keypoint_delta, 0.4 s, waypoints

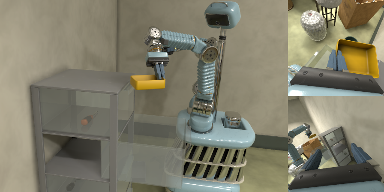R 153 231 1987, -63 7 -77, -75 19 63, 94. L 85 247 1088, 19 75 -63, -96 0 -29, 6. Camera 1175, 1 29 96, 100 -4 0

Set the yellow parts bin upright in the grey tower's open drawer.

R500500500500500500500500500 L513592487524500506510500506
